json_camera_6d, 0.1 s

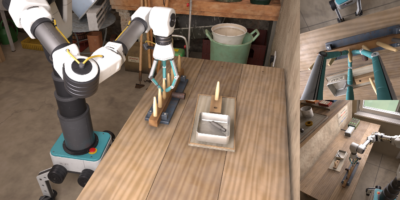R 58 -45 1193, 4 82 57, 89 -29 35, 10, tips 0 -11 198, 10 6 198, -9 6 197. Base. Camera 735, -4 -82 -57
{"arm": {"position": [0.058, -0.045, 1.193], "rotation": [-0.455, -0.495, 0.740, 0.890, -0.290, 0.353], "gripper": 0.010, "thumb": [0.000, -0.011, 0.198], "index": [0.010, 0.006, 0.198], "middle": [-0.009, 0.006, 0.197]}, "base": [0.000, 0.000, 0.000]}

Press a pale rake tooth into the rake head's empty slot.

{"arm": {"position": [0.057, -0.044, 1.193], "rotation": [-0.455, -0.497, 0.739, 0.890, -0.285, 0.356], "gripper": 0.010, "thumb": [0.000, 0.004, 0.192], "index": [-0.013, -0.007, 0.188], "middle": [0.014, -0.007, 0.187]}, "base": [0.000, 0.000, 0.000]}
